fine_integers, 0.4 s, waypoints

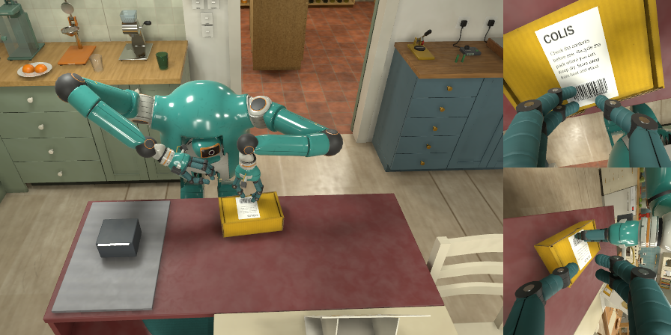R 364 35 185, 7 83 -55, 14 54 83, 22, tips 0 -21 145, 12 19 146, -12 19 146. L 355 174 86, 1 0 -100, -28 -96 -1, 23, tips 0 20 146, 12 -23 147, -12 -18 146. Base. Camera 1412 143 1113, -76 3 -64, 4 100 0
36415,3543,18549,-2358,-27480,-14888,2238,0,-2053,14531,1151,1891,14646,-1151,1900,14619,35545,17375,8647,-31060,4404,-127,2315,0,1988,14559,1152,-2254,14741,-1152,-1819,14644,0,0,0

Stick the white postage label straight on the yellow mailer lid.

36481,3527,18528,-2363,-27473,-14884,4233,0,-3353,14531,1151,3240,14646,-1151,3250,14619,35572,17222,8982,-31149,4493,45,4094,0,3286,14557,1152,-3205,14667,-1151,-3169,14644,1,3,-2
